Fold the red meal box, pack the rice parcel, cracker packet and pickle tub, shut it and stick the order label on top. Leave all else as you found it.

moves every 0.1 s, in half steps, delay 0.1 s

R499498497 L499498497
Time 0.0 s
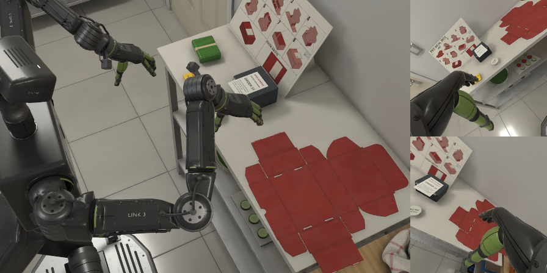C554 R516787474500600499593501536096t515488623i521606624m504606625r487607622l472604602e488775398 L440800532500600500407500463096t515512623i521394624m504394625r487393622l472396602e356735566

B502497500
B506488498
B513476497
B519465495
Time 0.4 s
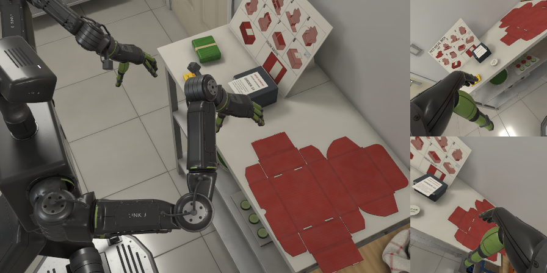C554 R517787473500600499593500536096t515488623i521606624m504606625r487607622l472604602e490775396 L441800531500600499407500463096t515512623i521394624m504394625r487393622l472396602e358735565

B524457494
B527450493
B529446493
B529446493
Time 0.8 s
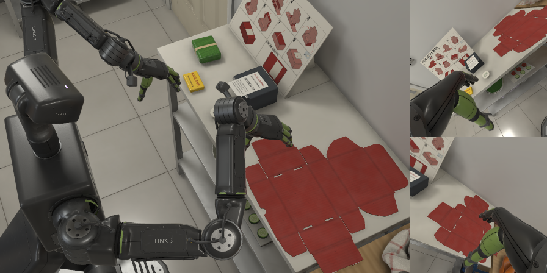C554 R537788453499600499594501534096t515488623i521606624m504606625r487607622l472604602e505775380 L462800513499600500406499465096t515512623i521394624m504394625r487393622l472396602e377734551

B528448493
B525452494
B521459495
B517469496
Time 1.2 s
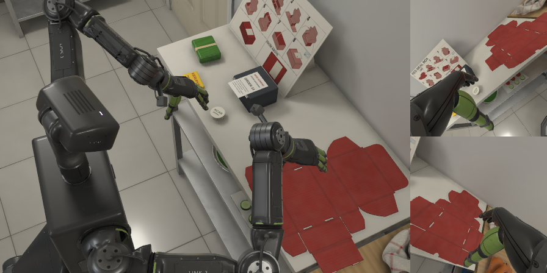C554 R557788434499600500595501532096t515488623i521606624m504606625r487607622l472604602e523775362 L483800495499600500406499467096t515512623i521394624m504394625r487393622l472396602e398735535

B511480497
B505491498
hold
hold
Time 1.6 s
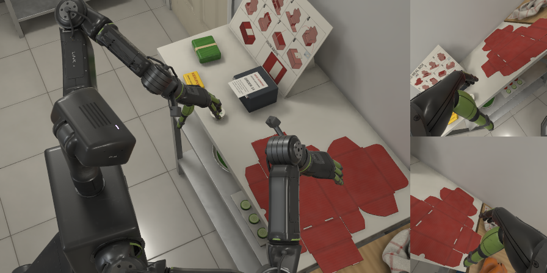C554 R563787427499600500595501531096t515488623i521606624m504606625r487607622l472604602e531775353 L490800488499600500405499467096t515512623i521394624m504394625r487393622l472396602e406736528

hold
hold
hold
hold
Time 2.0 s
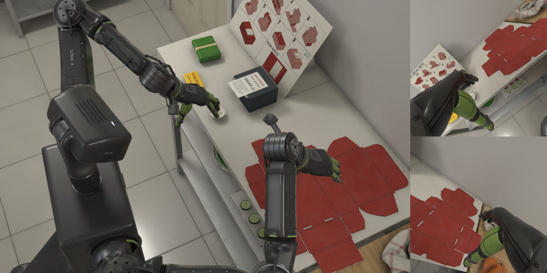C554 R562787428500600499595501531096t515488623i521606624m504606625r487607622l472604602e530775353 L489800489500600500405500467096t515512623i521394624m504394625r487393622l472396602e407735528

hold
hold
hold
R499498497
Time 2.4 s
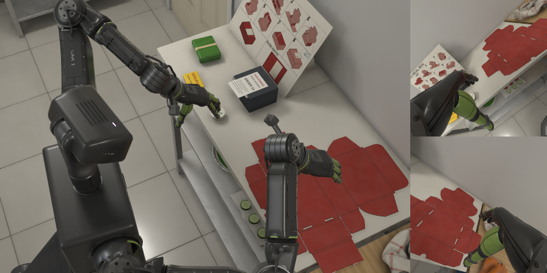C554 R562787428500600499595501531096t515488623i521606624m504606625r487607622l472604602e530775353 L489800489500600500405500467096t515512623i521394624m504394625r487393622l472396602e407735528

Rt514509502i501506498m500502500
Rt545536498i502518491m500514497r499507498l499501499
Rt559566481i504527484m500523494r498516493l497504498
Rt542586461i505530477m500535485r496531482l493511492
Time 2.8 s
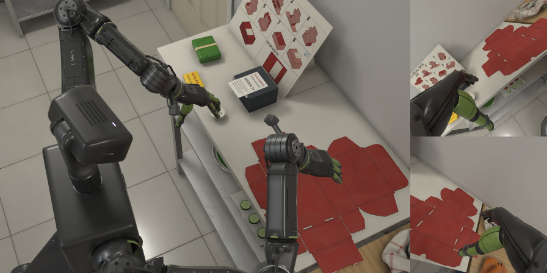C554 R563787428500600499595501531093t546507625i522616620m504615624r487611621l472604603e530775353 L489800489500600500405500467096t515512623i521394624m504394625r487393622l472396602e407735528

Rt502582453i503520483m500529484r496525485l489519483
Rt480554468i502511489m501519487r497520484l492513488
Rm501511490l495507493
Rr499505494l498503496
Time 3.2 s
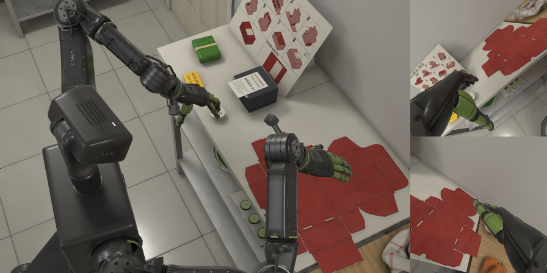C554 R562787428499600499595501531030t564599576i526640602m504649607r483641602l462619590e530775353 L489800489500600500405500467096t515512623i521394624m504394625r487393622l472396602e407735528

Rt494503499i500503496m500503496
Rr500501499l499502497 Lt514491502i501494498m500497500
Lt545465498i502482491m500486497r499494498l499499499
Lt559434481i504473484m500477494r498484493l497496498
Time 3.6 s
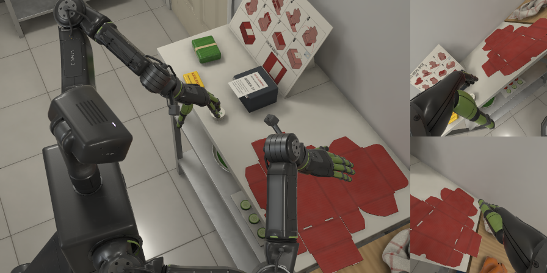C554 R562787428500600499595501531028t555604574i526641601m505653602r482645598l460622586e530775353 L489800489500600500405500467096t523508625i522392623m504392625r487393622l472396602e407735528

Lt542414461i505470477m500466485r496469483l493489492
Lt502418453i503480483m500472484r497475485l490481483
Lt480446468i502489489m500478484r497480484l492487488
Lt479474485r498491490l495493493
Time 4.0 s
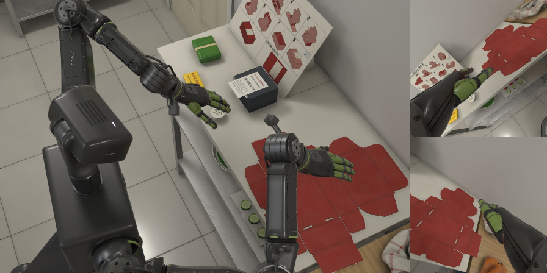C554 R562787428500600499595501531028t555604574i526641601m505653602r482645598l460623585e530775353 L489800489500600500406500467039t573412583i526362603m504355610r484363606l464383592e407735528

Lm501494494l497497496
Lt494497500i500497496r500498497
R496498499502500501500 Lt497499500r500499499l499498497
R495502502503500503500 Lt498499499
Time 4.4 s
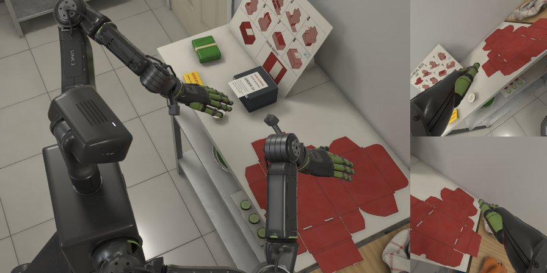C554 R562787428499600499595501531028t555604574i526641601m505653602r482645598l460623585e530775353 L489800489500600500405500467029t557397575i526359600m505347602r482356597l460379587e407735528

R490506509508500507500e500504496
R483508515513500511500e500500494
R477512519517500516500e499506491
R471514525522500521500e500504489
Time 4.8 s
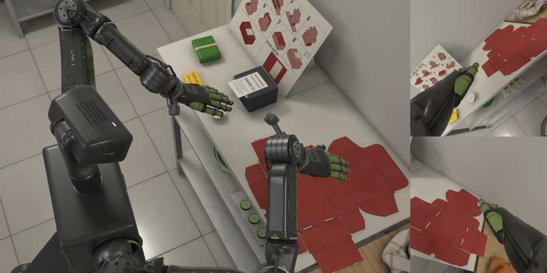C554 R560789430494600505595504532028t555604574i526641601m505653602r482645598l460623585e530775353 L489800489500600500405500467028t555396574i526359601m505346602r482355597l460377585e407735528

R463512528526500527500e499508487
R456514530530504533500e499512487
R449508536532506539500e498508482
R445506536534508546500e498506482
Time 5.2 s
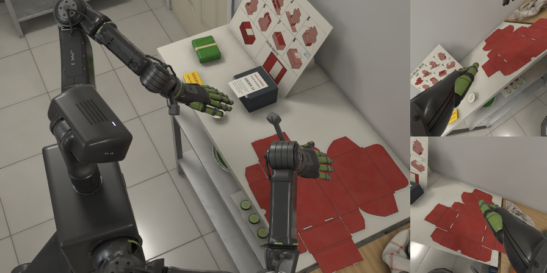C554 R550792439472592527593519532028t555604574i526641601m505653602r482645598l460623585e530777350 L489800489500600500405500467028t555396574i526359601m505346602r482355597l460377585e407735528

R438496536536512555500e498508482
R435488534538514562500e498514484
R435480532537518570500e497518481
R441468528536522579500e496510477
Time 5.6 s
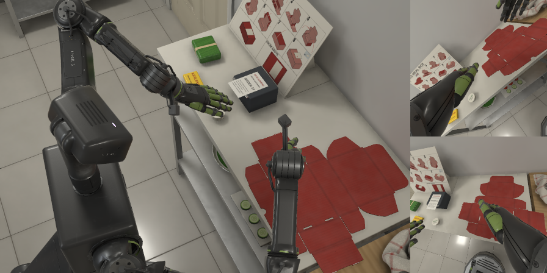C554 R536790449442563552581547533028t555604574i526641601m505653602r482645598l460623585e530779346 L489800489500600500406500467028t555396574i526359601m505346602r482355597l460377585e407735528

R449458525533526586500e495512474
R460446519530528594500e494516476
R475442514525530600500e494514476
R494442509522532608500e493514474
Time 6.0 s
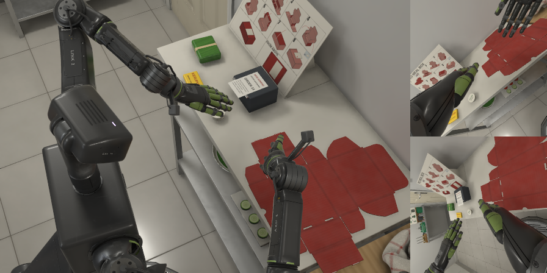C554 R526780455431512572550579535028t555604574i526641601m505653602r482645598l460623585e529781341 L489800489500600500405500467028t555396574i526359601m505346602r482355597l460377585e407735528

R514442503518532612500e492514471
R533448498514532617500e493512476
R550460492512534621500e490514470
R566476485510534622500e491514475
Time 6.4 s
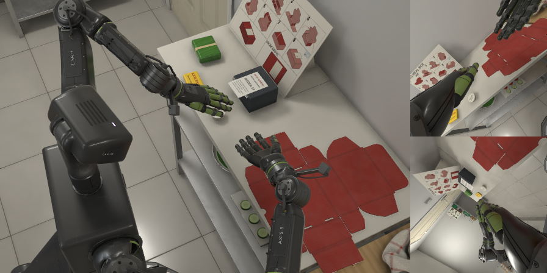C554 R532765457476450583476586544028t555604574i526641601m505653602r482645598l460623585e527784336 L489800489500600500405500467028t555396574i526359601m505346602r482355597l460377585e407735528

R577496479507532623500e490514472
R583518475506530625500e490510472
R585538471504530624500
R580556467503532622500
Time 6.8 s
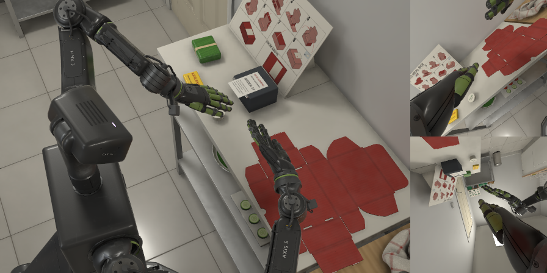C554 R552766452545457578428534560028t555604574i526641601m505653602r482645598l460623585e525786330 L489800489500600500405499467028t555396574i526359601m505346602r482355597l460377585e407735528

R571572462505532618500
R559584459504532614500
R546594456504532609500
R531598454504532603500
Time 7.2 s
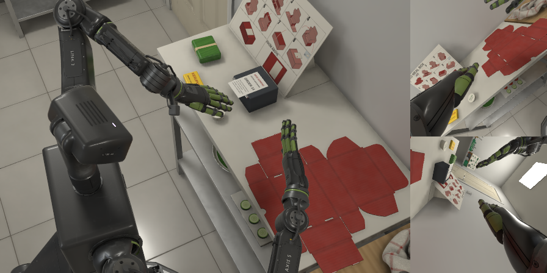C554 R568785444578513562444470577028t555604574i526641601m505653602r482645598l460623585e523788324 L489800489500600500405500467028t555396574i526359601m505346602r482355597l460377585e407735528

R517598453502532598500
R502592456501530591500
R494586457500530582500
R488580461499528573500
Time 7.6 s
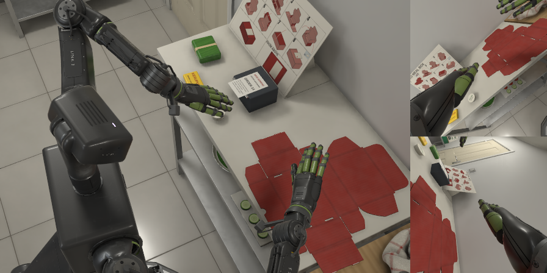C554 R571806434565560547489446583028t555604574i526641601m505653602r482645598l460623585e521788320 L489800489500600500405500467028t555396574i526359601m505346602r482355597l460377585e407735528

R482570463498526564500
R479560466498524555500
R477548471497520546500
R479538477498516538500
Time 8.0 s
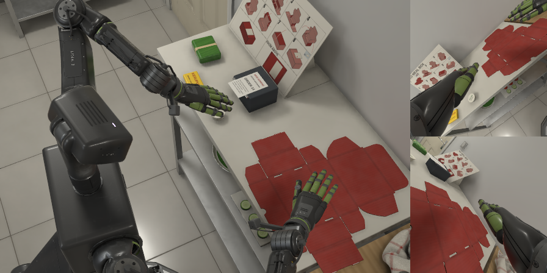C554 R566825425533588535537454581028t555604574i526641601m505653602r482645598l460623585e519789317 L489800489500600500405500467028t555396574i526359600m505346602r482355597l460377585e407735528

R482528480497514529500
R486518486498510521500
R492508493500504511500
R497502497499502504500
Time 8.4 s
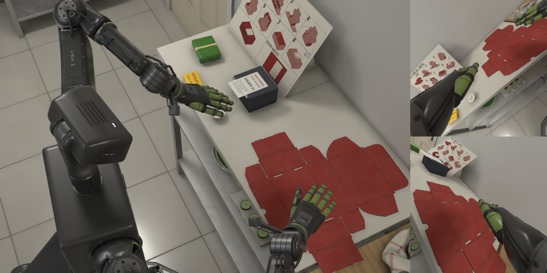C554 R562831422517593532552464577028t555604574i526641601m505653602r482645598l460623585e518790315 L489800489500600500405500467028t555396574i526359600m505346602r482355597l460377585e407735528

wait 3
R498498499
hold
hold
R496496499
hold
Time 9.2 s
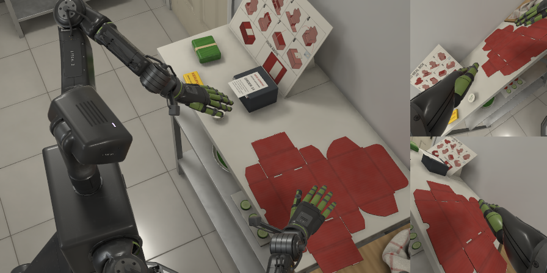C554 R562831421517593531553464577028t555604574i526641601m505653602r482645598l460623585e518790315 L489800489500600500405500467028t555396574i526359600m505346602r482355597l460377585e407735528

hold
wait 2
L500496504
L502494512499498497500
L505494519496496494500e484514507
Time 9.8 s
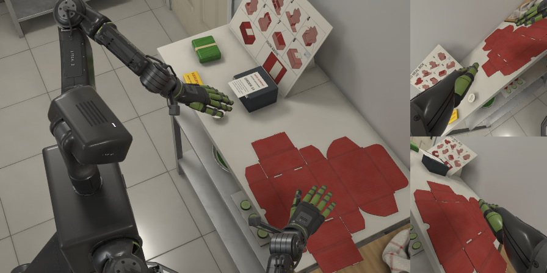C554 R562831421517593531553464577028t555604574i526641601m505653602r482645598l460623585e518790315 L489800489500600500405500467028t555396574i526359600m505346602r482355597l460377585e407735528

L506492528495494491500e477516504
L509492536495492491500e476524507
L511492543494492489500e470534510
L511494549494492489500e468540511
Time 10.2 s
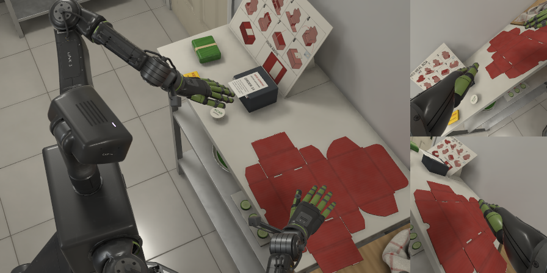C554 R562831421517593531553464577028t555604574i526641601m505653602r482645598l460623585e518790315 L492798495505600496407503463029t555396574i526359600m505346602r482355597l460377585e402740530

L514496553493492486500e470548512
L515502553491492486500e471556514
L515508553491494486500e475562514
L518514552491496486500e482568512
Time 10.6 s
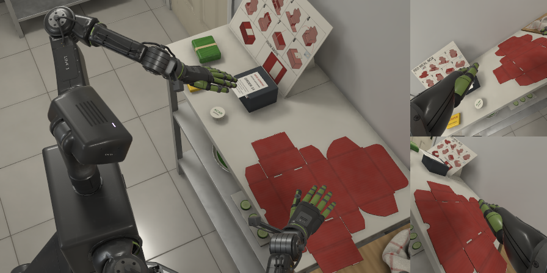C554 R562831421517593531553464577028t555604574i526641601m505653602r482645598l460623585e518790315 L495798507515598490410510457029t555396574i526359600m505346602r482355597l460377585e395750532

L522522547490498487500e493572512
R499498497 L528530537490502487500e504578512
L535538527493504486500e512580513
L542542514494508487500e522580511
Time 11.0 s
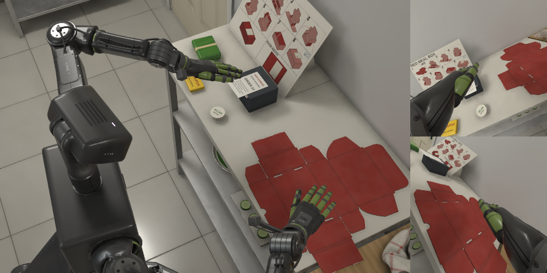C554 R562831422517593531553464577028t555604574i526641601m505653602r482645598l460623585e518790315 L501803517525595482412515456029t555396574i526359600m505346601r482355597l460377585e393766535

L549544500496512490500e535572510
L557546486499514491500e549566507
L562546473502518490500e557562503
L565546461504520491500e562550501
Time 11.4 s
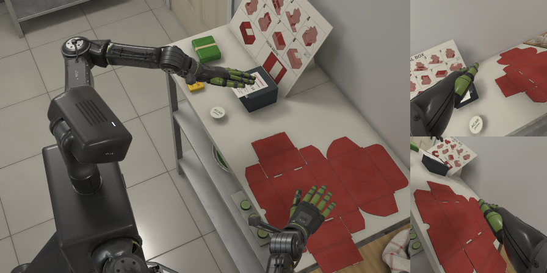C554 R562831421517593531553464577028t555604574i526641601m505653602r482645598l460623585e518790315 L512814518531592477409521463029t555396574i526359600m505346601r482355597l460377585e401782537

L567540451507522492500e569538499
L567532445512524492500e574530497
L564528442516526493500i501497497e575520495
L558524441517524494500e572516492
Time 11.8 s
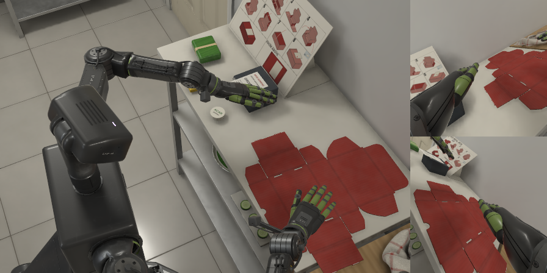C554 R562831421517593531553465577028t555604574i526641601m505653602r482645598l460623585e518790315 L528823508531592476406527480029t555396574i526359600m505346601r482355597l460377585e416792537

L551518441517524494500i501497497e568506491
L546516445517522494500i500498498e562500490
L541512452517520494500e560492489
L534508458517518494500e549494489
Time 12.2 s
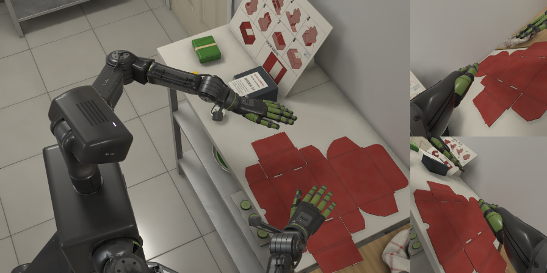C554 R562831421517593531553464577028t555604574i526641601m505653602r482645598l460623585e518790315 L540828496531593483405532502030t555396574i527356596m505346601r482355597l460377585e431793535

L529504464517516494500e543494489
L522504472512514496500e536492491
L515502478510510497500i500501500e526492493
L508500486507506498500e517494496
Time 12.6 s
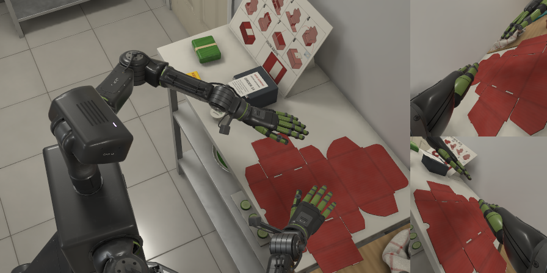C554 R562831421517593531553464577028t555604574i526641601m505653602r482645598l460623585e518790315 L547830488532594490408534518030t555396574i527355595m505346601r482355597l460377585e441791533

L503498493i500501501e510496497
L500498500501500498500
L498498499
hold
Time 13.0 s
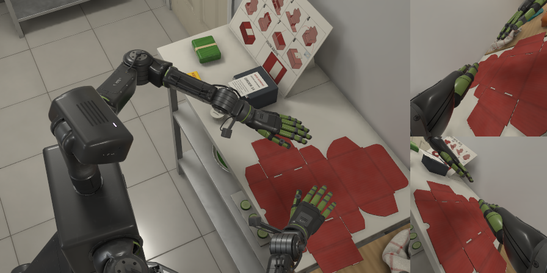C554 R562831421517593531553464577028t555604574i526641601m505653602r482645598l460623585e518790315 L549830486533594492408534522030t555396574i527356596m505346601r482355597l460377585e443790532

hold
hold
L498496499
L496494499
hold
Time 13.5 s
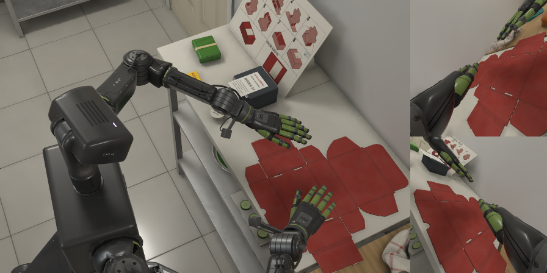C554 R562831421517593531553464577028t555604574i526641601m505653602r482645598l460623585e518790315 L548830486533594492409534522030t555396574i527356597m505346601r482355597l460377585e443791532

hold
hold
R498534499 L498534499
R501570498 L498570499
R501586498 L499586497
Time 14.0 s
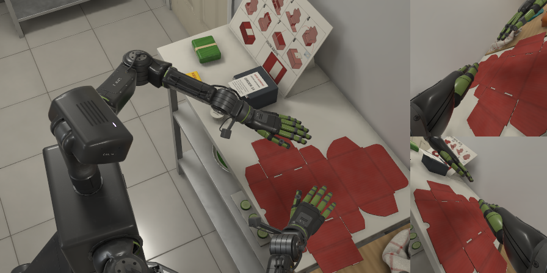C554 R562834421517593531553464577028t555604574i526641601m505653602r482645598l460623585e517791315 L548833486533594492409534522030t555396574i527356597m505346601r482355597l460377585e442792532

R501580498503500499500 L499582497
R498570499 L498572499500502500500
R498558499 L498560499
R498548499 L498548499
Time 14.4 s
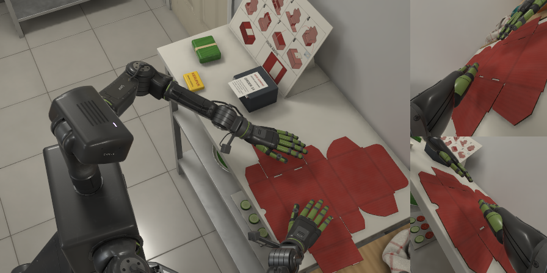C554 R563852421517593532553464577028t555604574i526641601m505653602r482645598l460623585e515801317 L548851486533594492409534522030t555396574i527356597m505346601r482355597l460377585e443800529

R498540499 L496540499
R498536499 L498536499
R498532499 L499532497
R496524499 L498520499
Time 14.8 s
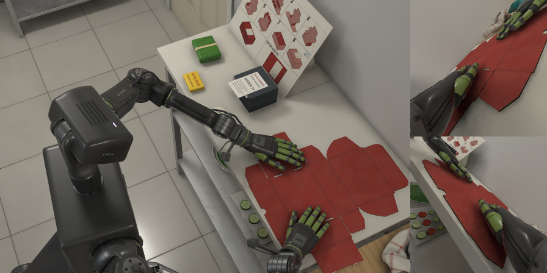C554 R563861421517593533552463577028t555604574i526642599m505654601r482645597l460623585e514806319 L548861486533594492409534522030t555396574i527356597m505346601r482355597l460377585e443806527

Ri501501498m500499502 Lm500502502
Lm500503504
Rm500497504r500497503 Li500502503r500502503
R494512498i501500499r500497504l501499501 L494508500i500503503m500504505
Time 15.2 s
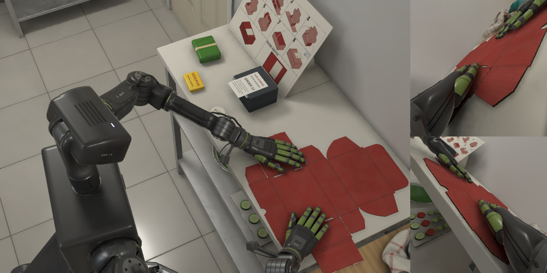C554 R563863421519592534552461576031t555604574i526644596m504656599r482647595l460623584e513808319 L548862486535593492410536522032t555396574i527355595m505344599r482353595l460377585e442808526

R478512496i501500499m500496504r500496504 L479508498i500504504r501503504
R457512494493498506500i501500499m500496504 L461508495502498507500
R445512493i502500499 L449508493m500505506r501504504
R441512492494498504500i502500499m501495505r501496505 L445508493500498504500m500506507e463500511
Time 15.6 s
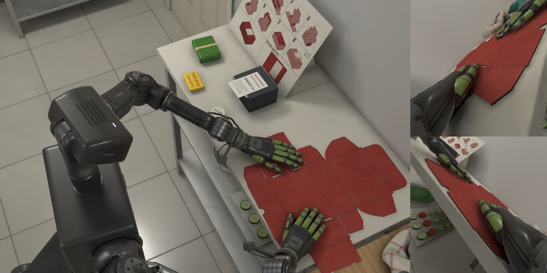C554 R559863421519592534551461576031t555604574i526644596m504655599r482647595l460623584e511810317 L545862486535593492409536522031t555396574i527355595m504344599r482353596l460377585e439808527

R443512492494496504500i502501497l500499502 L447510494500498504500i500503504m500506507
R445512493i502501497m501496505 L448510495i500503504r501503504
R445512493i502502495r502495506 L448510495500498506500m500506506r501503504
R443512492496496505500i502502495l500498502 L448508495502496507500i500504504m500506507
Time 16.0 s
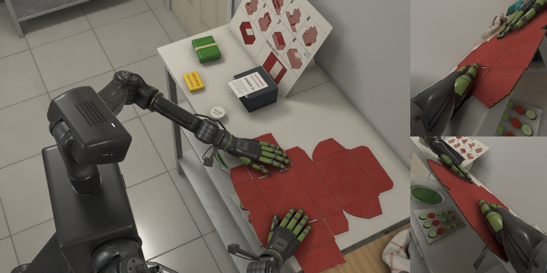C554 R549863420519592534550461577031t555604574i526645596m504655599r481647595l460623585e506813313 L535862484536593492409537521031t555396574i526356596m504345600r482354596l460377585e430809529

R443512492i502503494m502494507r502494507l500497503 L448508495m500507507
R443512492494496504500i502503494m502494508 L448510495i501503504
R445512493493496506500i500503496m502493508r503493507l500499501 L447510494500498506500i501503504
R449512493495496507500i499500499m502494507r503493507l500499501e493498491 L447510492
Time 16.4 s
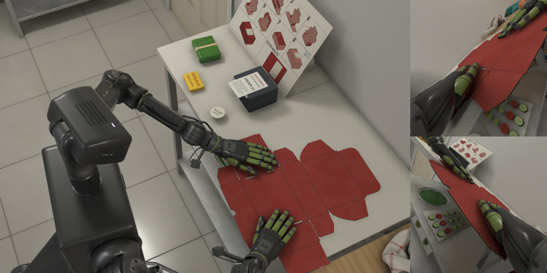C554 R538863418519592534549461578031t555604574i528646594m503655600r481646596l460623585e501816310 L525862483536593493409537519030t555396574i526357597m504346601r482355597l460377585e422809530

R465512495i498499501m503492508r503493508 L449510493500498506500i501502502m500506507
R482514497i499497503m503493507r503493508 L453510494
Ri499497503m503494507r503493508 L469510496502498507500
Ri500498503m502493507 L486510499i501503503
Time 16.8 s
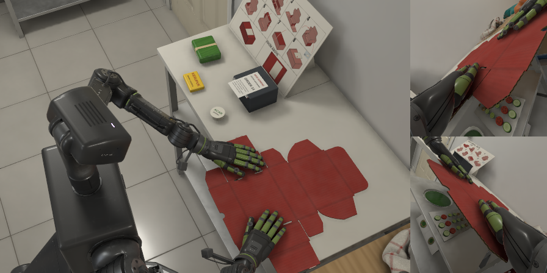C554 R532862418518592535548461578031t555604574i527646594m505654601r482646597l460623585e499816308 L515862482536593493409537518030t555396574i527356597m504346601r483355598l460377585e413808531

hold
Rm501493507 Lm501507507
R497514497 Lr500503502
R503514497i500500499m501493508 L500510500i500503503
